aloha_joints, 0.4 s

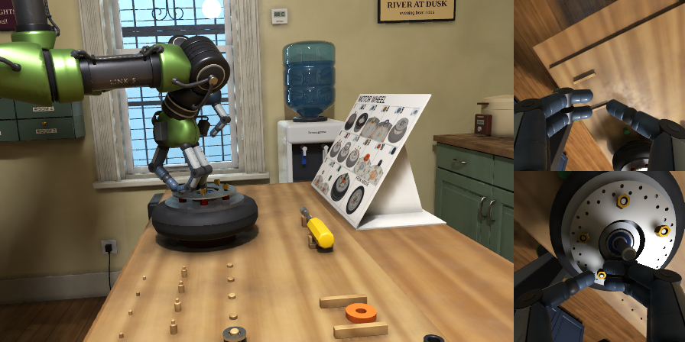R joints -22 4 90 36 -113 66, 403 -23 108, 0 1 -100, 82 -57 0, 9, tips 0 -14 129, 12 13 131, -12 12 130. L joints 30 -5 109 34 -83 123, 445 361 169, 0 0 -100, 87 -49 0, 16, tips 0 17 129, 12 -16 131, -12 -15 131. Torso joints 837. Base. Camera 486 -800 284, 7 98 -18, 100 -8 -4
[0.524, -0.081, 1.910, 0.590, -1.447, 2.152, 0.13, 0.000, 0.017, 0.129, 0.012, -0.016, 0.131, -0.012, -0.015, 0.131, -0.390, 0.071, 1.563, 0.632, -1.970, 1.151, 0.07, 0.000, -0.014, 0.129, 0.012, 0.013, 0.131, -0.012, 0.012, 0.130, 0.837, 0.000, 0.000, 0.000]

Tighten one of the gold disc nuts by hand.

[0.523, -0.080, 1.910, 0.589, -1.447, 2.152, 0.13, 0.000, 0.017, 0.129, 0.012, -0.016, 0.131, -0.012, -0.015, 0.130, -0.390, 0.073, 1.558, 0.631, -1.968, 1.152, 0.00, 0.000, -0.009, 0.129, 0.012, 0.008, 0.131, -0.012, 0.007, 0.130, 0.837, 0.000, 0.000, 0.000]
